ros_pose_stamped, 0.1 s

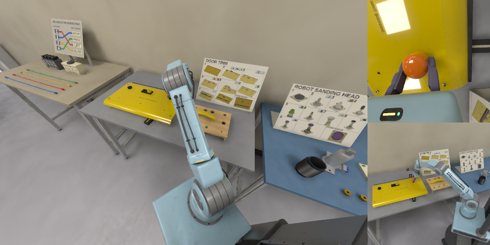R 711 -159 92, 33 26 -91, 62 -78 0, 41. Head -30 47. Camera 9 145 595, 59 -34 -73, -50 -87 0
pose: {position: {x: 0.7112, y: -0.1591, z: 0.0923}, orientation: {x: -0.922, y: -0.322, z: -0.202, w: 0.072}}
gripper: {position: 0.0414}
head: {pan: -0.523, tilt: 0.821}

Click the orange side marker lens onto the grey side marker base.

pose: {position: {x: 0.7112, y: -0.1591, z: 0.0823}, orientation: {x: -0.922, y: -0.322, z: -0.202, w: 0.072}}
gripper: {position: 0.0314}
